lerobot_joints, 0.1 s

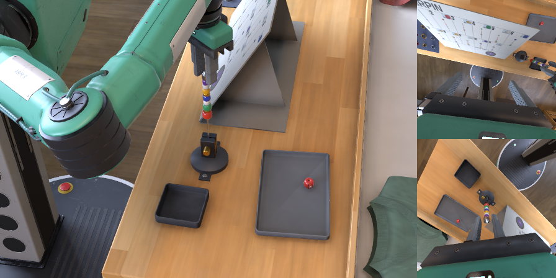R joints 108 45 -89 122 -72 95 -152, 456 -163 1086, 0 0 -100, -76 65 0, 24. L joints 120 31 -81 112 -57 102 -94, 420 81 1219, 0 0 -100, 0 -100 0, 110. Torso joints 605. Camera 652 -1160 1901, -14 70 -70, 99 16 -3
{"right_j1.pos": 108.1, "right_j2.pos": 44.9, "right_j3.pos": -89.0, "right_j4.pos": 121.6, "right_j5.pos": -72.1, "right_j6.pos": 94.8, "right_j7.pos": -151.6, "right_grip.pos": 22, "left_j1.pos": 119.7, "left_j2.pos": 31.0, "left_j3.pos": -81.0, "left_j4.pos": 111.8, "left_j5.pos": -56.9, "left_j6.pos": 101.7, "left_j7.pos": -93.7, "left_grip.pos": 100, "t1.pos": 605.3}

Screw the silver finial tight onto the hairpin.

{"right_j1.pos": 107.9, "right_j2.pos": 44.9, "right_j3.pos": -88.7, "right_j4.pos": 121.6, "right_j5.pos": -72.2, "right_j6.pos": 95.0, "right_j7.pos": -162.4, "right_grip.pos": 22, "left_j1.pos": 119.7, "left_j2.pos": 31.0, "left_j3.pos": -81.0, "left_j4.pos": 111.7, "left_j5.pos": -56.8, "left_j6.pos": 101.8, "left_j7.pos": -93.7, "left_grip.pos": 100, "t1.pos": 604.8}
